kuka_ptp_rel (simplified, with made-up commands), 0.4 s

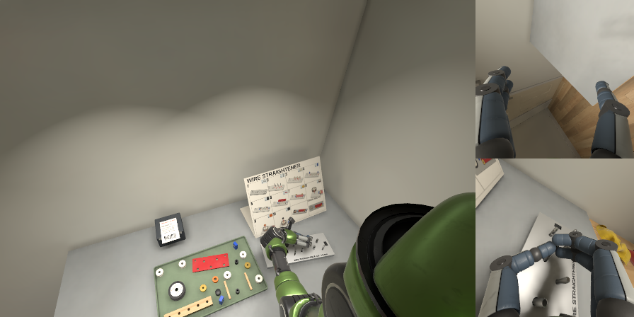R joints 27 10 59 -52 -44 152, 413 -600 852, -39 -84 -37, -80 12 58, 0, tips 0 -7 129, 12 5 129, -12 8 131. L joints 10 -25 138 0 -105 0, 401 277 1037, 73 13 -67, -66 -12 -74, 126, tips 0 75 145, 12 -74 147, -12 -74 147. Torso joints 755. Base. Camera 106 -45 1771, 67 -39 -63, -51 -86 0

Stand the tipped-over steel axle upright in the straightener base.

R: PTP_REL {A1 -0.87, A2 0.11, A3 -0.52, A4 -0.52, A5 -0.40, A6 1.17}
